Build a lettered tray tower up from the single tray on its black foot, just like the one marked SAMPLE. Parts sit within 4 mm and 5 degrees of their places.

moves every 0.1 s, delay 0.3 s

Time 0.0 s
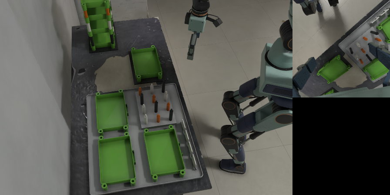C553 R549701467500600499470499404138e631600473

hold
B502500504
B509500516
B517501532
B526501547
B532502558
B536503565
B539503570
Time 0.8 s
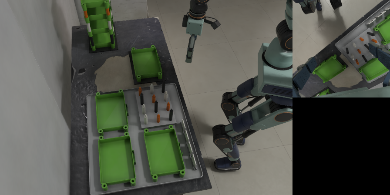C553 R543701459499600499479499402138e625600472

B539503572
B537503569
B533502561
B527502550
B520501536
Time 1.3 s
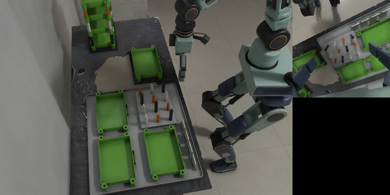C553 R529701432500600499504499400138e605600465

B511501521
hold
hold
hold
hold
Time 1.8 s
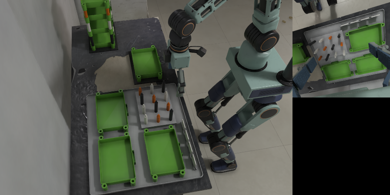C553 R526701418500600500516500401138e597600460

hold
hold
R506507506503500502500
R513514512507499505500
R519519516511498508500
R521522517514498509500
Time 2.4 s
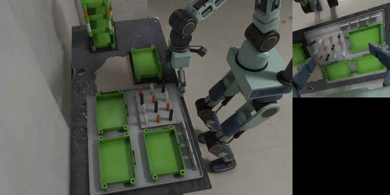C553 R526701419500600500516500401138e598600461

R522524518516499510500
R520522517514499509500
R517517515509499506500
R513513511
R507507505501500500500
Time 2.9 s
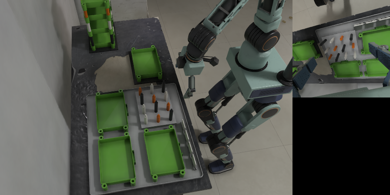C553 R537713428484596523516525405138e605599460

hold
R500500500
hold
R500501499500500500460
R501507492499497500460
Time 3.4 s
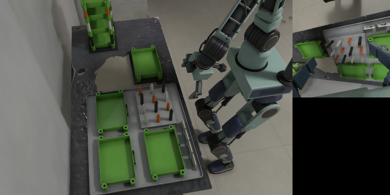C553 R541718432481594528516531406138e606598460

R501514484499493499460
R501516481498488498460
R501516480497484497460
R502515482497482497460
R502514483497482497460
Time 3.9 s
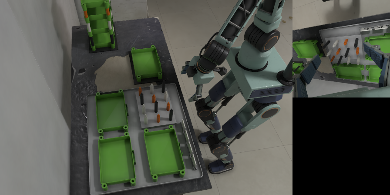C553 R542722426479595525525530408105e603599457

R502514483497482497460
R501515483497482497464
R501515483497482496500
R502515482498482496500
R501514482498482496500
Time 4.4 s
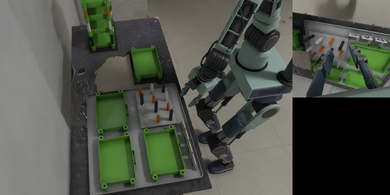C553 R542730416478597513556523421032e599601455

R501514483499482496500
R501514483499483496500
R502515482499483496500
R502515483499482496500
R502515484499482496500
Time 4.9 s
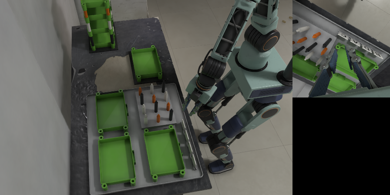C553 R543738407483599504581516443025e590604452

R502514483500482496500
R501514483500483496500
R501515483500482496500
R502515483501482496500
R502514483501483496500
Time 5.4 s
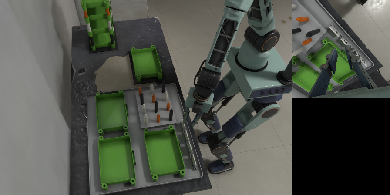C553 R544746398491600499596509474025e579610448

R502515482501482496500
R501517481501483497500
R502518479502485497500
R502517480501491498500
R502513484
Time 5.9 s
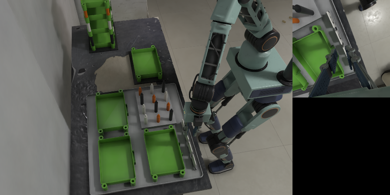C553 R545755388498600499600502507025e568619443

R501507492
R500502498
hold
R500500500500499500500
hold
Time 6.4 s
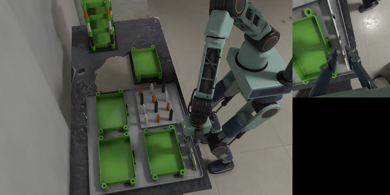C553 R546761381500600500599500515025e564625437

R500500500500500500500
R500501501
R501506501
R503513501
R502517500
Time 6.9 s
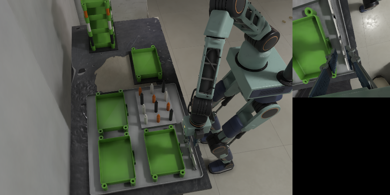C553 R546761381500600500599500515025e564625437

R501517500
R500514500
R500510500
R500505500
R500502500
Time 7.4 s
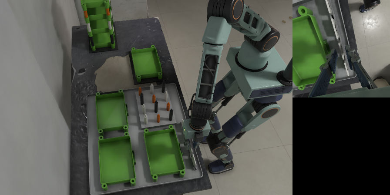C553 R547769382500600500599500515025e561629434

hold
R500500500500500500475
hold
hold
hold
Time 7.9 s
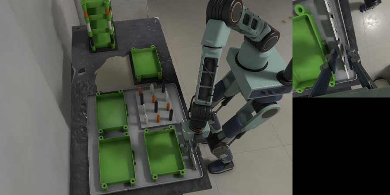C553 R547770382500600500599500515024e561630433

hold
hold
R500498500
R500488500
R500477501
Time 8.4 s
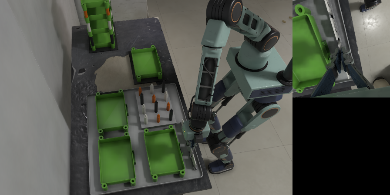C553 R547770382500600500599500515003e561630433

R499469506
R498466512
R495468523
R492474535501500500500
R490480545502500500500
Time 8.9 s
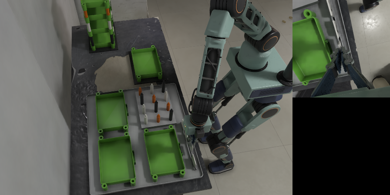C553 R546758384500600500599500515003e565622440

R490486550e509485533
R489490553502500499500
R488493554503500499500
R489496553503500500500
R489498553
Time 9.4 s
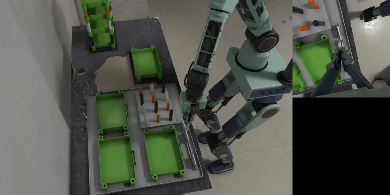C553 R541747408499600501599500515003e572612458

R489499554502500500500
R489500553503500500500
R489501552
R489502554502500500500
R489502554502500500500
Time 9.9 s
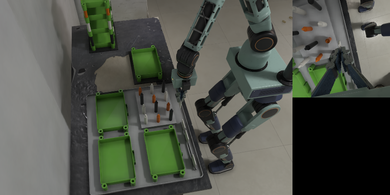C553 R535746437499600505599500516003e577608470

R488502554503500501500
R488501553
R488501553502500500500
R488502554502500500500
R489502554503500500500
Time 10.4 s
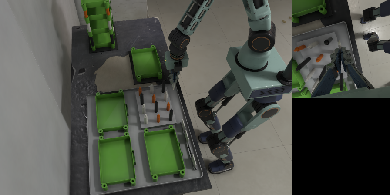C553 R528747466498600508599500516003e579607481

R489501553503500501500
R489501552e500506523
R488503554502500501500e498509525
R488505553502500500500
R489508550502500500500
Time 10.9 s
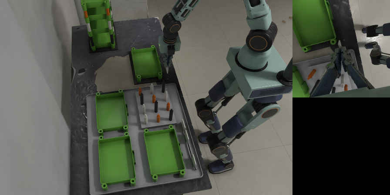C553 R522748495498599511599500516003e579610493

R491511545
R494513530
R496513517
R498509506
hold
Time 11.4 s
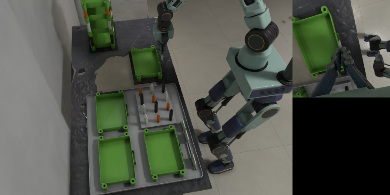C553 R517753520498599513599500516003e576617505

hold
hold
R500500499
R499502499501500500500
R498504499502500500500
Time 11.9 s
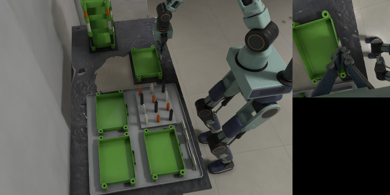C553 R516755521498599514599500516003e574618506

R498505499502500501500
R497505499502500501500
R498504499
R498505499
R499505500
